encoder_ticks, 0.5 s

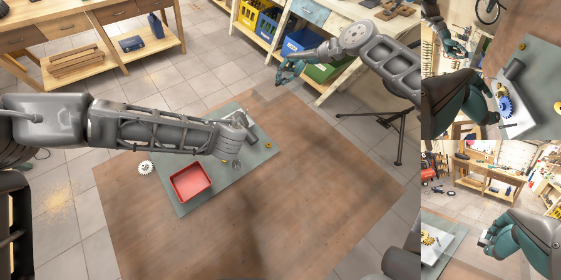R joints 103 57 -105 68 125 -58 -16, 652 -359 184, -14 29 -95, 91 41 -1, 10, tips 16 35 124, 24 60 125, 7 60 125, -10 43 56. L joints 116 7 -114 109 56 -56 49, 486 -109 137, 46 27 -85, -49 87 1, 21, tips 15 -22 124, 15 -72 125, 6 -43 74, -10 -40 66. Torso joints 374. Base. Head -8 64. Camera 221 -8 597, 44 -6 -90, -13 -99 0
3225,2696,851,2826,3475,1388,1870,10,16,35,124,24,60,125,7,60,125,-10,43,56,3363,2123,753,3283,2685,1413,2603,21,15,-22,124,15,-72,125,6,-43,74,-10,-40,66,374,0,0,2048,1960,2773

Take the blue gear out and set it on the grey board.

3227,2697,850,2829,3473,1390,1872,0,16,44,121,23,55,124,6,55,123,-10,43,55,3306,2037,745,3148,2681,1302,2668,21,15,-21,124,15,-72,125,6,-43,75,-10,-40,65,374,0,0,2048,1960,2773
